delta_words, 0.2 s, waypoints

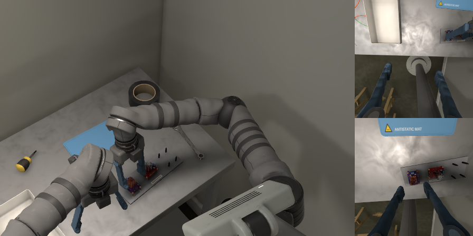R -51 1454 896, 11 99 -12, 71 1 71, 57. L -127 1311 686, 0 100 0, 85 0 53, 124. Camera 1542, 5 79 61, 100 -6 0

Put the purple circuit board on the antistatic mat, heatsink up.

R right 1 down 29 tipaway 0
